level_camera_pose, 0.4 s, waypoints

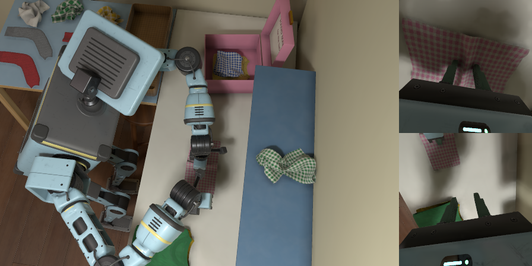R -5 1405 415, 23 96 15, 97 -21 -13, 39. L -3 1605 639, 2 100 0, -15 0 -99, 37. Base. Camera 2399, -1 90 44, 100 1 0
R499851354523596515597479487039 L499901410502600500485500401037 B500500500

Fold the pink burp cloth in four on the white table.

L499902410502600501485501401032
